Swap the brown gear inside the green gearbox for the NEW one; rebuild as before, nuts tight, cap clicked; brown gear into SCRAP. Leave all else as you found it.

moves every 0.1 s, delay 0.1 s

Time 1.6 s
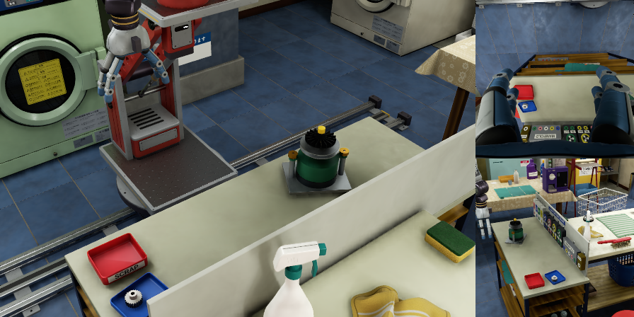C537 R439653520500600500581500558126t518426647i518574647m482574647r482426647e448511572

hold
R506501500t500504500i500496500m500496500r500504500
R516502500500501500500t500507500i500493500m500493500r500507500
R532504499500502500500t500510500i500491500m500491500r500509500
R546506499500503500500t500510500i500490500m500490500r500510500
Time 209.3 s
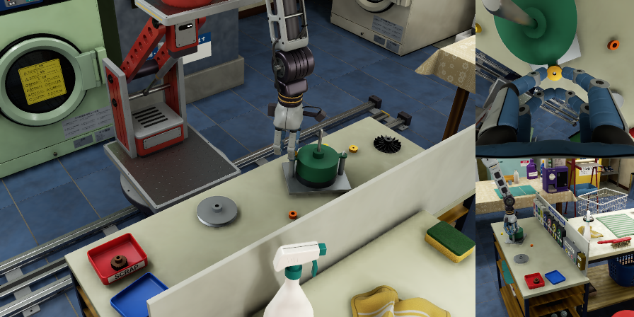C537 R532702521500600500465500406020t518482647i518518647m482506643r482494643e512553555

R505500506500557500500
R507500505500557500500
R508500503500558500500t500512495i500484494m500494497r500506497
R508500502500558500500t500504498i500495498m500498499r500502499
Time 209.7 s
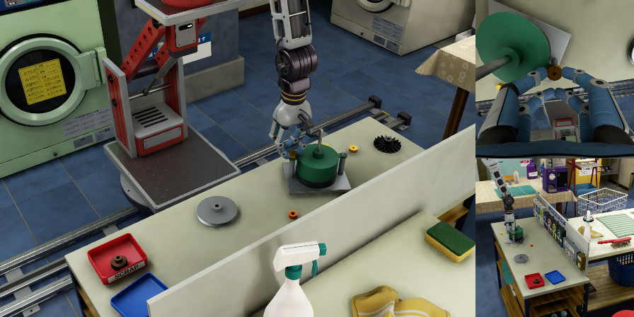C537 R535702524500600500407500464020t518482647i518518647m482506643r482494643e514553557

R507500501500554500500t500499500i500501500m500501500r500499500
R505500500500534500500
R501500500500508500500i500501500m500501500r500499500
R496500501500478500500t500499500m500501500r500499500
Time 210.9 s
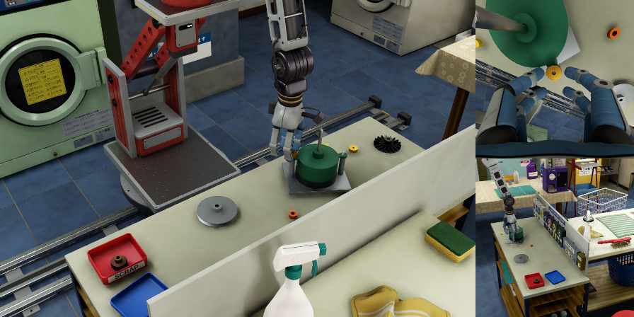C537 R532702521500600500468500405031t518477647i518523647m482521646r482479646e512553555

R500500491500442500500
R502500492500442500500m500501500r500499500
R504500493500443500500
R506500493500443500500
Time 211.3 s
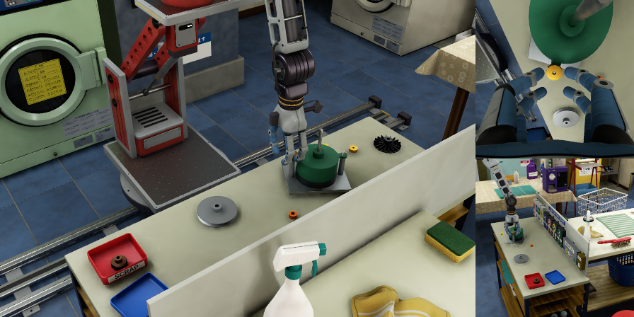C537 R532702517500600500550500413031t518477647i518523647m482522646r482478646e511554554

R506500494500443500500
R507500496500443500500
R509500498500442500500t500502500i500498500m500499500r500501500
R509500500500442500500t500506500i500494500m500496500r500504500
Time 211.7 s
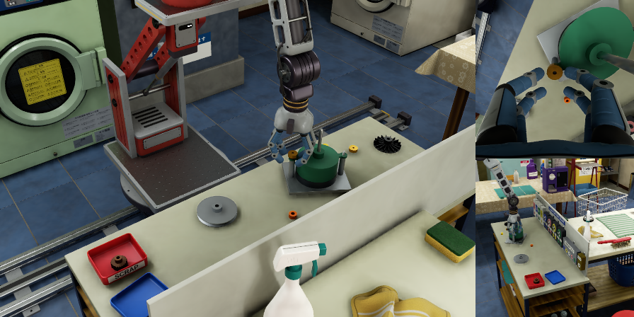C537 R535702515500600500598500480030t518477647i518523647m482523646r482477646e512556554

R508500501500447500500
R505500501500467500500t500506500i500494500m500496500r500504500
R501500500500492500500t500501499i500500499m500496500r500504500
R496500499500522500500i500500499m500496500r500504500
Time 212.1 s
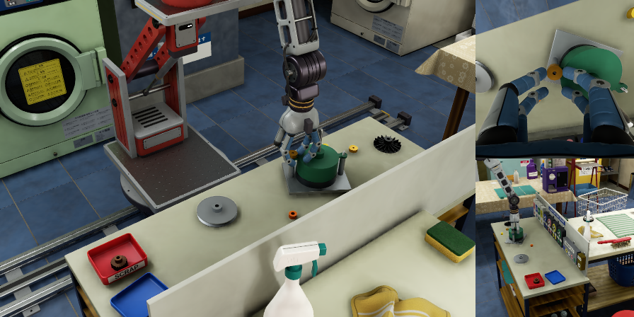C537 R538702515500600500592500538023t518481647i518520647m482518646r482482646e514556555

R493501499500545500500t500503499i500496499m500499500r500501500
R492500500500555500500t500508498i500488497m500493498r500507498
R492500502500557500500t500513496i500481493m500487494r500514494
R492500503500558500500t500516494i500478491m500483492r500517492
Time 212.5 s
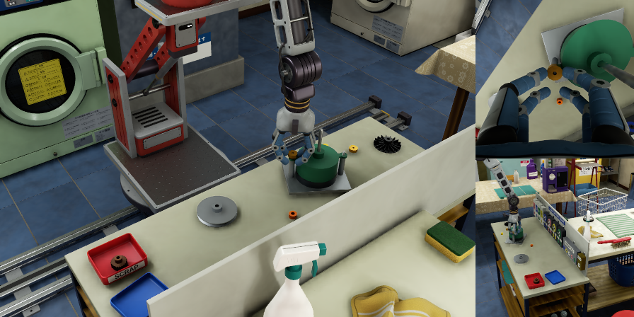C537 R535702515500600500597500477020t518482647i518519647m482513645r482487645e513556554

R492500505500558500500m500488495
R494500506500557500500t500516494i500478491r500507497
R496500507500557500500
R497500508500558500500
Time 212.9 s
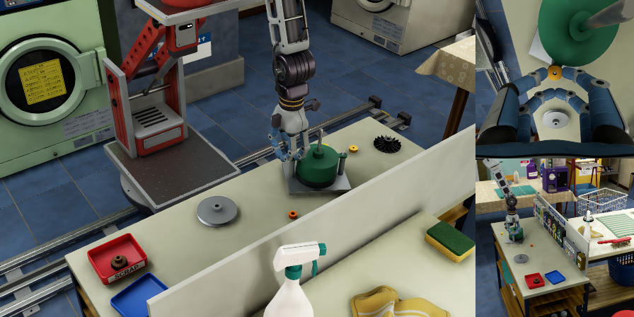C537 R532702518500600500547500412019t518483647i518518647m482506642r482494642e511555554

R499500508500558500500
R501500508500557500500
R502500508500557501500
R504500507500558501500
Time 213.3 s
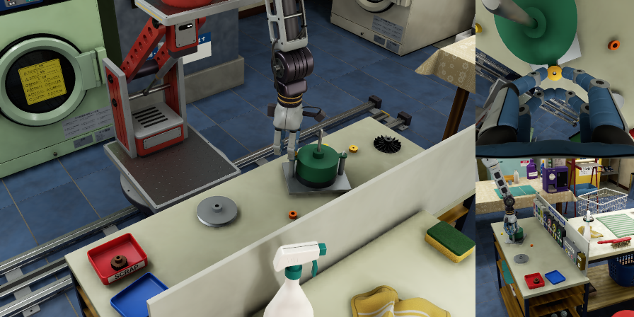C537 R532702521500600500465500406019t518483647i518518647m482506642r482494642e512553555

R506500506500558500500
R507500505500558500500
R508500503500558500500t500512495i500484494m500495497r500506497
R508500501500557500500t500504498i500494498m500498499r500502499
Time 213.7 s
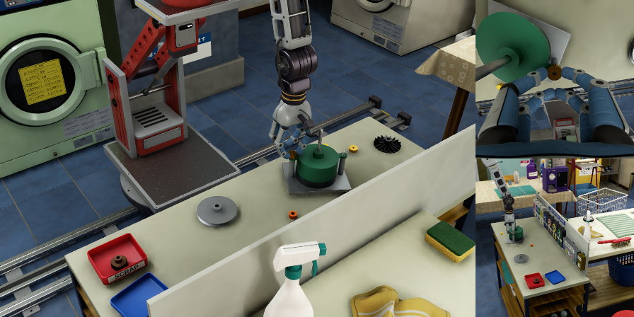C537 R535702524500600500406500465019t518482647i518518647m482506642r482494642e514553557

R508500500500553500500t500499500i500501500m500501500r500499500
R505500500500534500500
R502500500500513500500i500501500m500501500r500499500
Rt500499500m500501500r500499500
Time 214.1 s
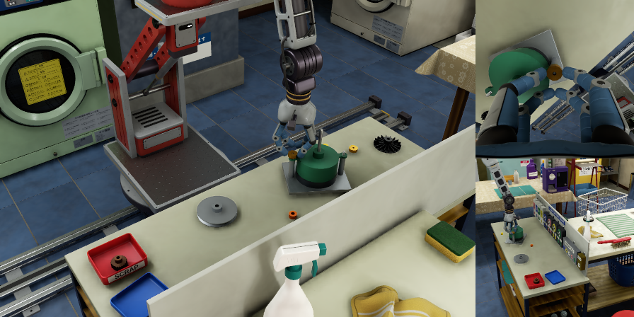C537 R537702524500600500403500525023t518480647i518520647m482507643r482492643e516553557

Rt500497500i500503500m500503500r500497500
Rt500495500i500505500m500509502r500491502
Rm500511503r500489503
Rt500499500i500501500m500511503r500490503
Rt500501499r500493502
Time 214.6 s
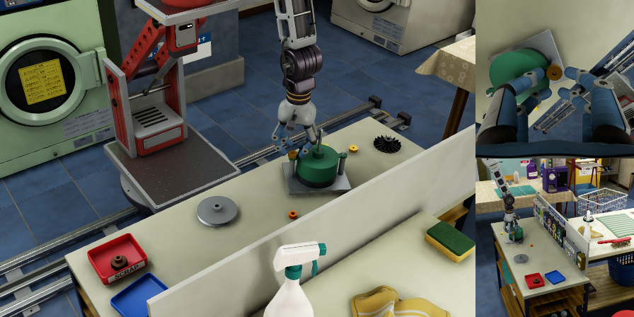C537 R537702524500600500403500526032t518476647i518524647m482515644r482485644e516553558

Rm500505501
R499501500500494500500r500497501
R496501500500473500500
R492500500500454500500
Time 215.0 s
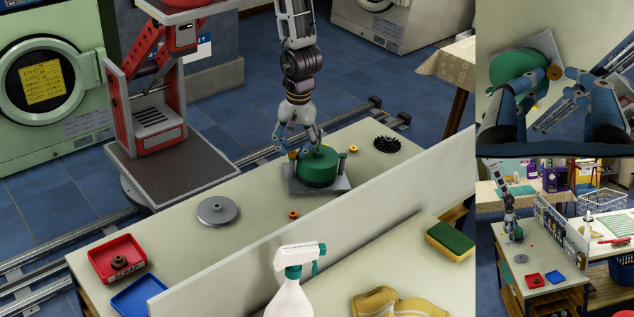C537 R537702524500600500403500522030t518477646i518523647m482522646r482478646e516553557

R491499499500445500500
R492500497500443500500
R493500495500442500500
R494500494500442500500
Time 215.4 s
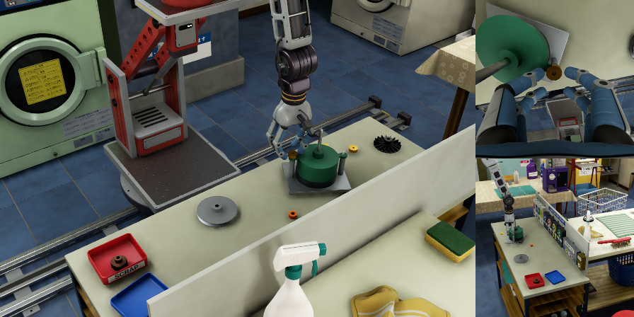C537 R534702523500600500413500450030t518477646i518523647m482522646r482477647e514553556

R495500493500443500500
R497500492500443500500
R499500492500442500500
R500500491500442500500
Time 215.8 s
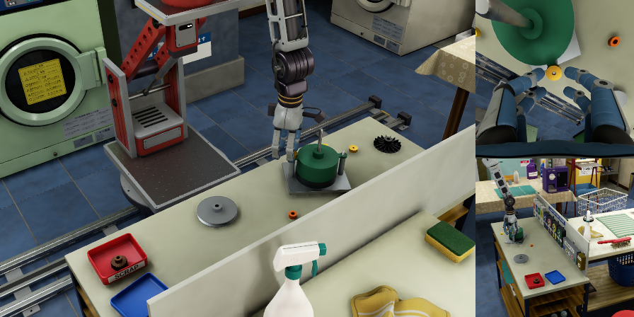C537 R532702520500600500480500402030t518477646i518523647m482523646r482477647e512553555

R502500491500443500500
R504500492500443500500
R506500494500443500500
R506500495500443500500
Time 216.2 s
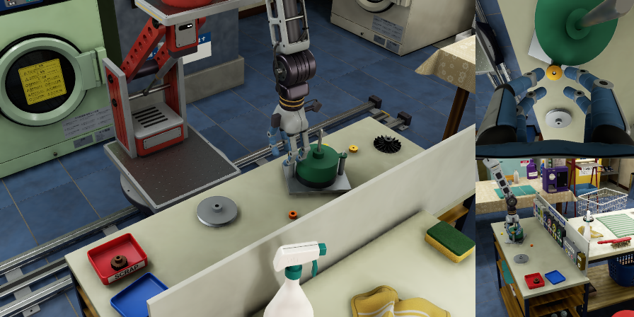C537 R533702517500600500561500420030t518477646i518523647m482523646r482477647e512555554

R508500496500442500500
R509500497500442500500t500501501i500497500m500499501r500502500
R509500500500443500500t500504501i500494500m500496501r500505500
R508500502500448500500t500505500r500505500
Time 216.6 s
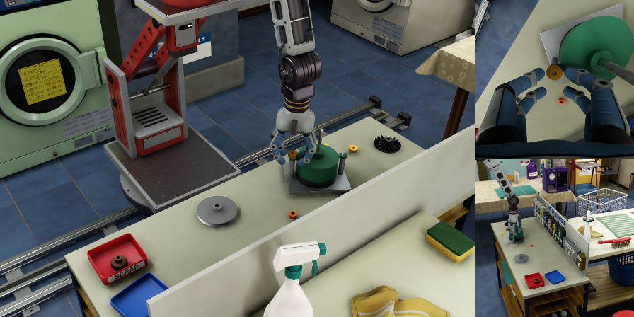C537 R536702515500600500600500493029t518477646i518523647m482523646r482478647e513556554

R505500501500468500500t500506500i500494500m500494500r500505500
Rt500502499i500498499m500498499r500501499
Rt500507497i500490496m500492497r500508497
Rt500511495i500482493m500486494r500514494
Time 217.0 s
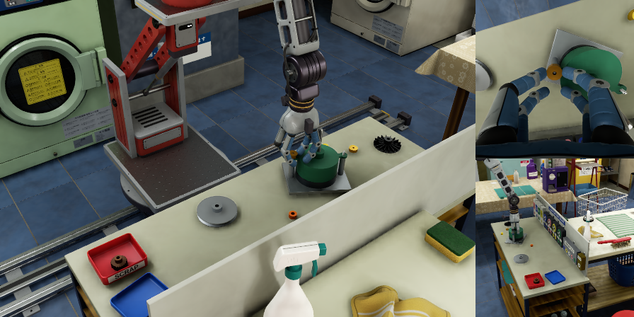C537 R538702515500600500591500541022t518481647i518519647m482517647r482483647e514557555

R500500500500501500500t500517493i500475489m500479491r500521491
R499500500500505500500t500521490i500469484m500477488r500522488
R498500500500513500500t500522490i500468483r500518490
R495500499500527500500t500523490i500467483m500481490r500519490
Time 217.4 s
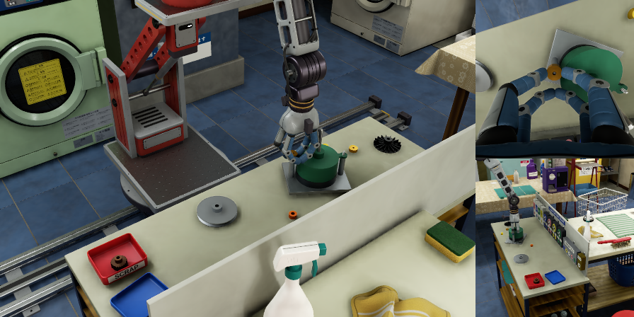C537 R538702515500600500593500538019t518483646i518517646m482505642r482495642e514557555

R493499499500539500500
R493499500500545500500
R493500501500546500500
R493500502500546500500
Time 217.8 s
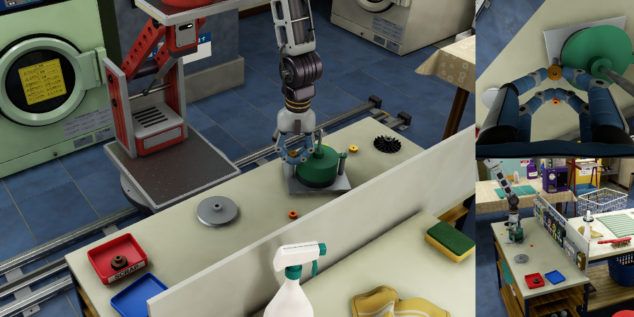C537 R535702515500600500599500488018t518483646i518518646m482505642r482495642e513556554

R494499503500546500500
R495499504500546500500
R495500505500546500500
R496500506500546499500
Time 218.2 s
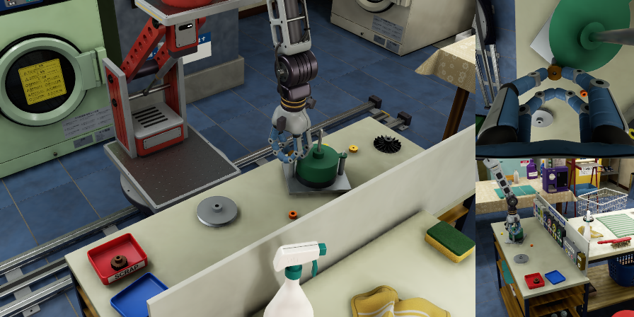C537 R533702516500600500569500428018t518483646i518517646m482505642r482495642e512555554

R497500506500546499500
R498500506500546500500
R500499507500546500500
R501500507500546500500
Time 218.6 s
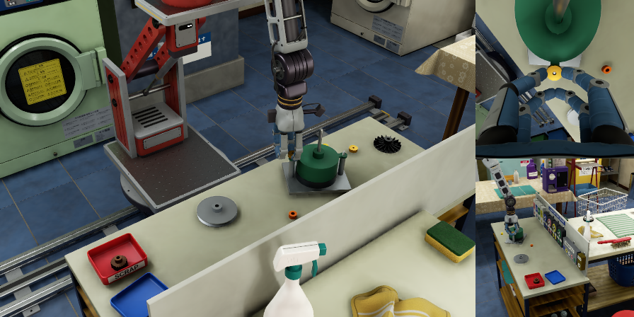C537 R532702519500600500509500400018t518483646i518517646m482505642r482495642e511554555

R502500506500546500500
R503499506500546500500
R504500506500546500500
R505500505500546500500
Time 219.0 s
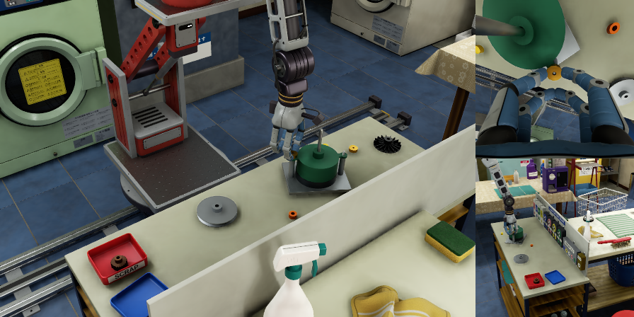C537 R532702522500600500445500417018t518483646i518517646m482505642r482495642e513553556

R505499504500543500500
R499500499500494500500
R497500498
hold
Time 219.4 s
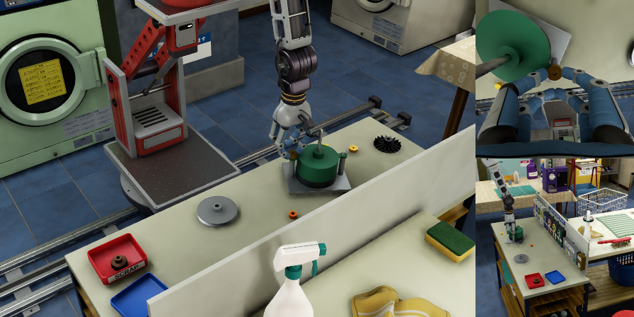C537 R534702523500600500418500443018t517483646i518517646m482505642r482495642e514553556

hold
hold
R501500500500505500500
R501500501500510500500t500526487i500463480m500478486r500522487
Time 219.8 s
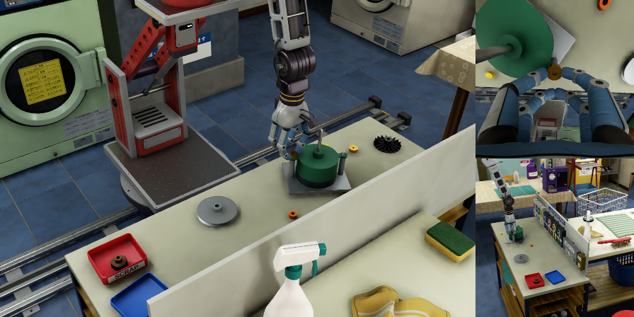C537 R533702523500600500423500436018t518483647i518517646m482505642r482495642e513553556

R502500501500515500500t500527486i500462478m500477485r500523485
R503500501500518500500m500476485
R503500501500520500500
R502500501500519500500
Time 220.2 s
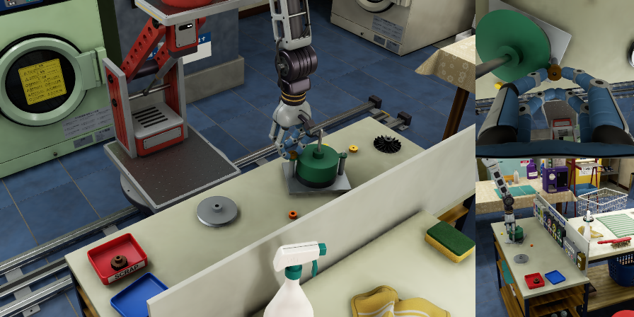C537 R534702523500600500411500455018t517483646i518517646m482505642r482495642e514553557

R502500501500515500500
R500500500500498500500
hold
hold
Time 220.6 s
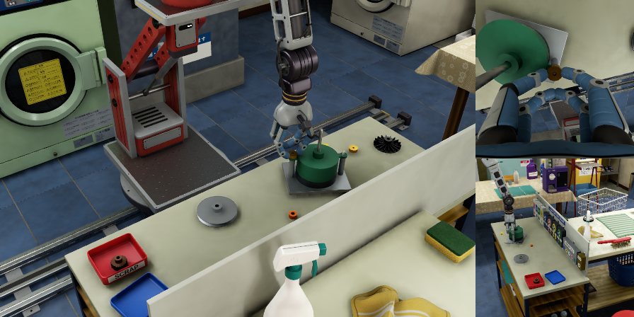C537 R535702524500600500407500463018t517483646i518517646m482505642r482495642e514553557

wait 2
Rt501522490i499468484m500481489r500519489
R500500500500501500500t501509497i500487496m500492497r500508497
Rt500499500i500500501m500500501r500500501
Ri500501500m500501500r500499500
R500500500500500500500
Rt500500499i500500499m500500499r500500499
Rt500498499i500502499m500502499r500498499
Rt501494500i500506499m500509501r500491501
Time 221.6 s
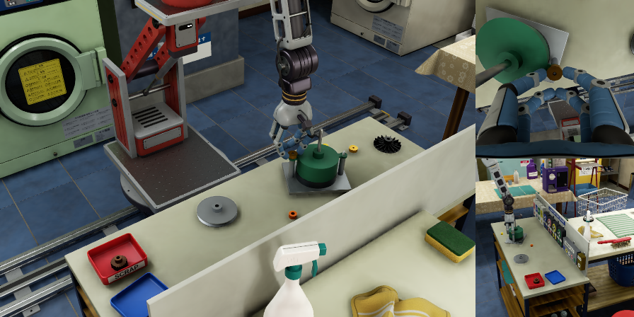C537 R535702524500600500407500463023t517481647i518520647m482507643r482493643e514553557

Rt501493501m500513503r500487503
Rt501496500i500503500m500512503r500487503
R500499500t501500500m500509502r500491502
R500490500r500494502
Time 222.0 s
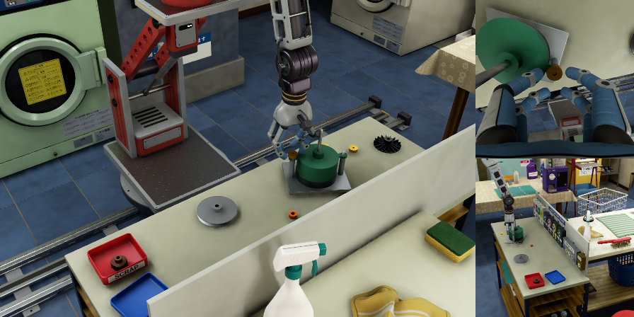C537 R535702524500600500407500463035t518474647i518525646m482519645r482482645e514553557

R500478501500498500500m500503501
R501465504500489500500m500502501
R503460508500478500500
R505464511500464500500
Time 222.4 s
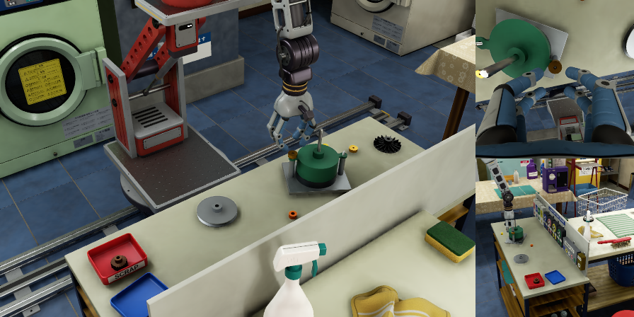C537 R535694524500600500410500457033t518475646i518525646m482524646r482476647e513546560

R508474514500453500500
R510485514500448500500
R512492512500447500500
R514497511500446501500
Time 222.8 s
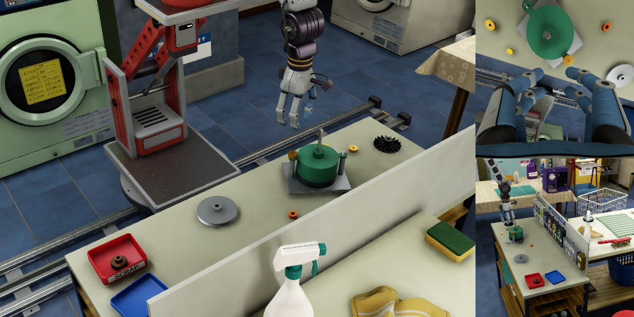C537 R538682530501600499453500412033t518476646i518525646m482524647r482476647e512535567

R516499510500446501500
R518503509500447500500
R520505508501447500500
R523507508501446500500
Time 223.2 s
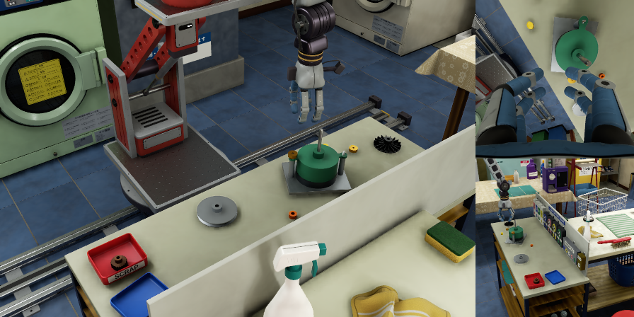C537 R544681534500600499530499404033t518476646i518525646m482524647r482476647e517535570

R524508508500446500500
R525510509500446500500
R527511509500447499500
R529513511500447499500
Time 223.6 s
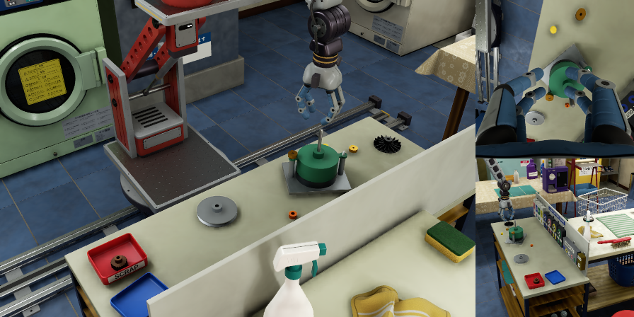C537 R554685537500600500589500455033t518476646i518525646m482524647r482476647e524540572

R529513511500447500500
R529516512500446500500
R529517512500446500500
R530518513500447499500
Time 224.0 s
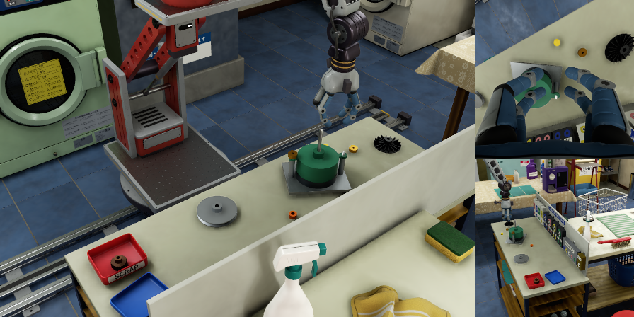C537 R567691542500600500595500531033t518476646i518525646m482524647r482476647e532546575

R529520513500447499500
R528523514500447500500
R527525514500448500500
R525529512500451499500
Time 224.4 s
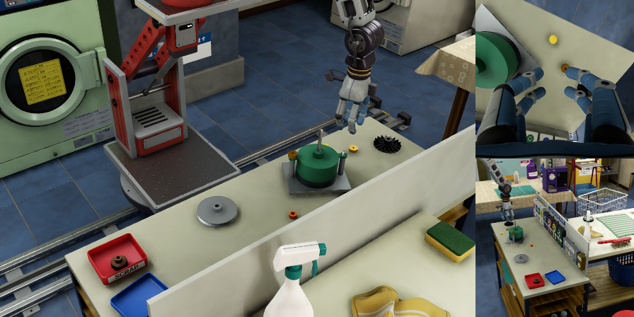C537 R579699548500600500545500589033t518476646i518525646m482524647r482476647e540556579

R521531510500456499500
R514529507500470499500
R507523504499484500500
R502513501499493500500
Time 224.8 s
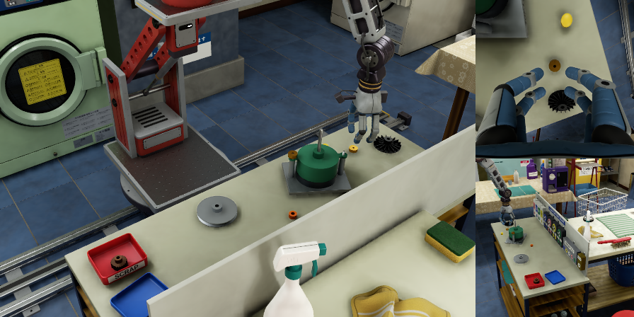C537 R588712553500600501485499599033t518476646i518525646m482524647r482476647e547569581

R501504501
hold
hold
hold
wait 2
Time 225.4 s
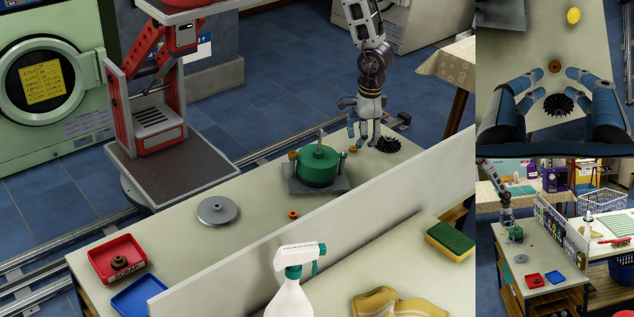C537 R589715553500600500479500598033t518476646i518525646m482524647r482476647e548572581

R500508500
R500516500
R499518500
R500513500t500501500i500499500m500498500r500502500
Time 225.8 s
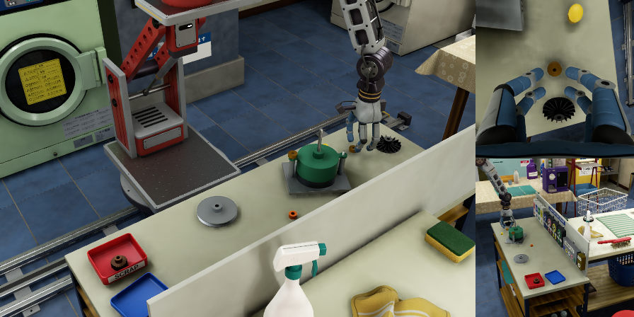C537 R589720553500600500479500598033t518476646i518525646m482524647r482476647e549575581

R500507500t500505500i500496500m500495500r500505500
R500503500t500508500i500492500m500491500r500509500
Rt500510500i500490500m500495500r500505500
Rt500505500i500496500m500495500r500505500
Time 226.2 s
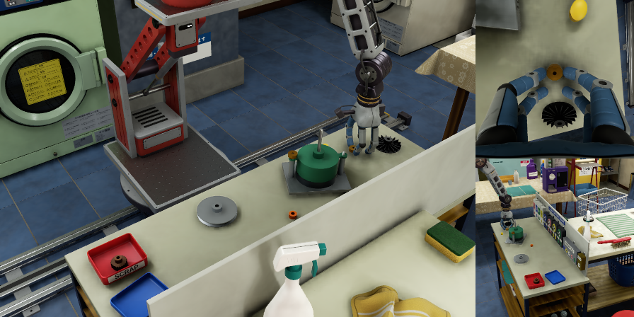C537 R589722553500600500479500598023t518481647i518520646m482518647r482482647e549578581

Rt500501499i500498499m500498499r500502499
Rt500504498i500492497m500493498r500507498
R500500500t500506497i500490496m500493497r500508497
Rm500493498
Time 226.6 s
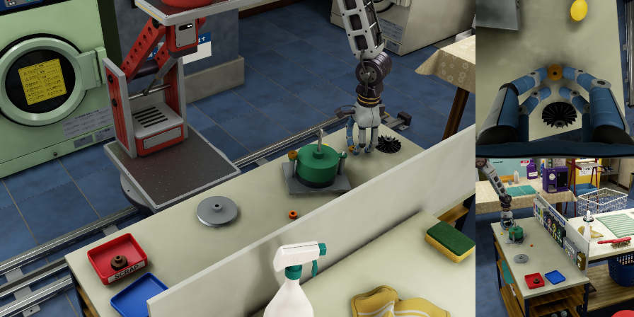C537 R589722553500600500479500598021t518482647i518519646m482513645r482487645e549578581

Rt500507498
Ri500491498
R500499500
R500493500
